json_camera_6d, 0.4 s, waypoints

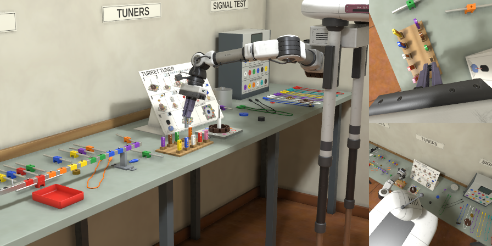R 10 -35 2351, -26 96 -2, -69 -18 70, 8. Base. Camera 659, -1 -97 -24
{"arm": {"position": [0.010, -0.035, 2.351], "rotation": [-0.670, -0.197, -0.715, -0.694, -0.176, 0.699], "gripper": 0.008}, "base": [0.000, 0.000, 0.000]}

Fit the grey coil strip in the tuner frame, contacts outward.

{"arm": {"position": [0.057, -0.076, 2.393], "rotation": [-0.930, -0.348, -0.119, -0.031, -0.247, 0.968], "gripper": 0.005}, "base": [0.000, 0.000, 0.000]}
